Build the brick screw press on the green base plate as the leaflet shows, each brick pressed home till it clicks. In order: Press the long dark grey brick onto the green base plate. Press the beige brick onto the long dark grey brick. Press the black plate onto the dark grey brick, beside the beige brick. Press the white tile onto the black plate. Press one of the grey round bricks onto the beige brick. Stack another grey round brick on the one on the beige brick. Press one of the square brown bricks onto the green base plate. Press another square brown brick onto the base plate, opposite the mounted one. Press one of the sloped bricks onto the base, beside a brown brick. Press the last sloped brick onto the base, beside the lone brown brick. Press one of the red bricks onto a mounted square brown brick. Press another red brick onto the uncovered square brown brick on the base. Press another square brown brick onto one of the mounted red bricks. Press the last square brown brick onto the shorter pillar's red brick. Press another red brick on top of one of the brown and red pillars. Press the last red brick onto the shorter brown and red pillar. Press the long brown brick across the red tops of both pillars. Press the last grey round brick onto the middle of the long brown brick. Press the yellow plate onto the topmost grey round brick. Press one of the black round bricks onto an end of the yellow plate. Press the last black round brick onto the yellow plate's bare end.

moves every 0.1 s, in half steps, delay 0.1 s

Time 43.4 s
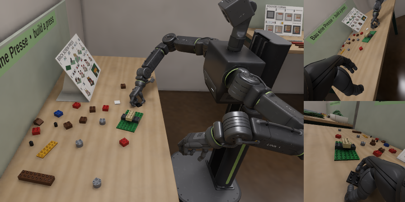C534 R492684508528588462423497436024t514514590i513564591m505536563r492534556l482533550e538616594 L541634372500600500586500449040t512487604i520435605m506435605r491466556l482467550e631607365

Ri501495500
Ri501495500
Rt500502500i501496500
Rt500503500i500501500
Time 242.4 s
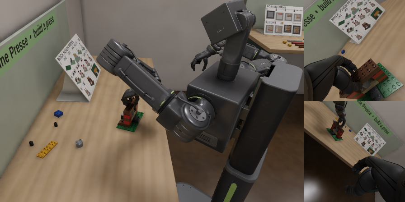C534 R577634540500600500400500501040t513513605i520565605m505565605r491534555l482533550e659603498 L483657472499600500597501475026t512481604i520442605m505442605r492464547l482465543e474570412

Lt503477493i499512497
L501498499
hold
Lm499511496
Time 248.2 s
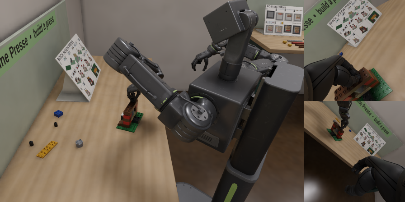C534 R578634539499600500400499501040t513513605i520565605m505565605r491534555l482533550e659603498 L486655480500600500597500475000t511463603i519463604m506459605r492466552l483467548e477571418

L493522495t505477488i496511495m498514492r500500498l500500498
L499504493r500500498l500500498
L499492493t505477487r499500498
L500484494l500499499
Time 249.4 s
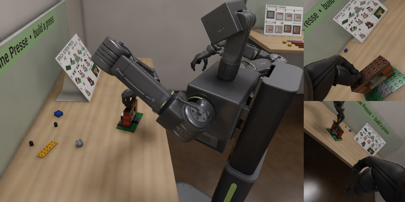C534 R577634540500600500400500501040t513513605i520565605m505565605r491534555l482533550e659603498 L481654464500600500597500475000t513459602i521462604m505460605r492464549l482466544e472567406

L500516497t501493496l500500498
L500518497t500502500i500502499m501502500r500499498
L502522496i501501500m500501501r500500499
L500526497t500501500r500501501l500500501
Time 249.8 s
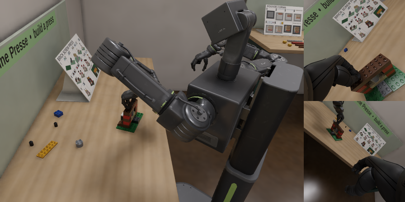C534 R577634540500600500400500501040t513513605i520565605m505565605r491534555l482533550e659603498 L481656464500600500597500475000t512462603i520462604m504461604r492463547l482466543e471568406

L501526499t500497499i500501500m500501500r500501503l501500503
Lt501496499m500501500r500501504l501501503
L503516497i499501500r500501503l501501503e502504509
L502502496m500502500r500501502e505494503
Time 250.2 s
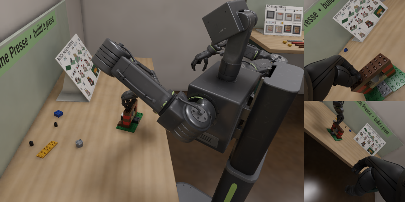C534 R577634539500600500400500501040t513513605i520565605m505565605r491534555l482533550e659603499 L481656464499600500597501475000t512462603i520463604m504462604r492465550l482466545e471569407

L502492496i498502499m501502500
L502482496
L501480499
L501482499t501496499i499501500m500501499
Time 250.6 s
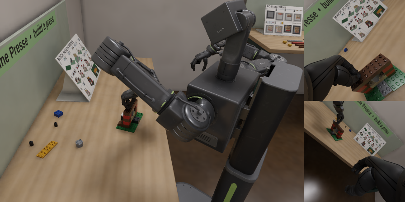C534 R577634540500600500400500501040t513513605i520565605m505565605r491534555l482533550e659603499 L481655464500600499597500475000t513462603i520461604m505461605r492466552l482467547e471567406

Lt501495498i499502499m499502498
L500496497t501494498i498503499
Lt501494498m500503498
Lt502492497i498504499m500504498r500500499
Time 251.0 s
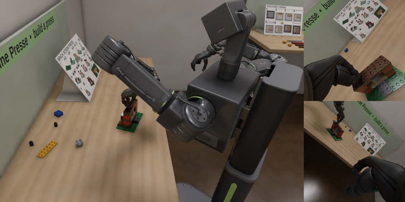C534 R577634540500600500400500501040t513513605i520565605m505565605r491534555l482533550e659603498 L481653464500600499597500475000t512461603i520461605m504460605r492466552l482467547e472566405

Lt502491496i498505498m500505497l500500499
Lt501499500i500502499m500501499r500500498l500500498
Lt500502500i501500500m499500500
L501492499t500506500i502495501m500495501l501500500
L500484497t499518502i502483503m500483503r500500502l500500501
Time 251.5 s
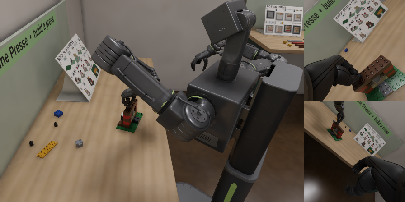C534 R577634540500600500400500501040t513513605i520565605m505565605r491534555l482533550e659603498 L481653464500600499597500475000t512461603i520460605m505459605r492466550l482467545e472566405

L480474483500512500500t499527502i502475502m500475502r500501505l500500504e499472466
L457470463500528500500t500523501i501479500m500478500e489466427
L430476442500546500500i500484498r500500504l500500503e465484379
L411490424500558500500i499492498r500500501e439528335
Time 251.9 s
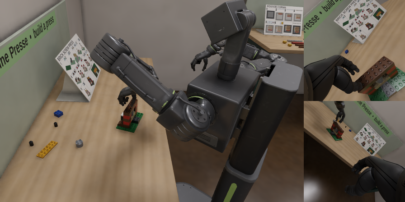C534 R577634540500600500400500501040t513513605i520565605m505565605r491534555l482533550e659603498 L479650462500600499595500470034t511485605i522440607m504436607r492467554l482467548e471562400

L399506416501564499500r500500501e432572306
L395518412503564500500t501500500i498500499m501501499e445602297
L393528413501566501500m501501499e470612307
L393534413500566503500e493614324
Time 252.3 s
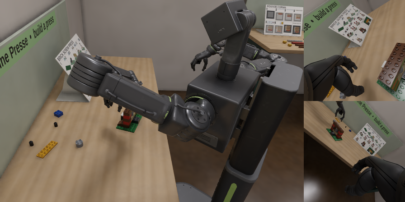C534 R577634540500600500400500501040t513513605i520565605m505565605r491534555l482533550e659603498 L463649450501600500580499440045t512490604i521432605m505432606r492467556l482467550e461570371

L394540415500566503500e511600351
L396544413501566501500e521590379
L397550415501566501500e522568413
L400552418501566501500
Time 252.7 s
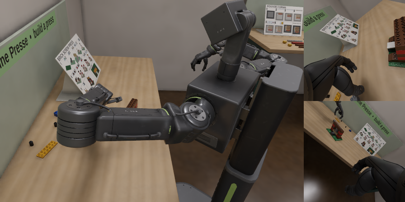C534 R577634540500600500400500501040t513513605i520565605m505565605r491534555l482533550e659603498 L446656437501600499552499414044t513489604i520433605m505433605r492467556l482467550e461587345

L412550431503558503500
L431546446503548503500
L452536465503534503500
L470526476501524501500
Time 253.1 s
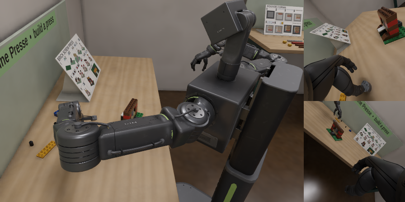C534 R577634540500600500400500501040t513513605i520565605m505565605r491534555l482533550e659603498 L431664425500600500521499402044t513489604i520433605m505433605r492467556l482467550e463595338

L485516486
hold
hold
hold
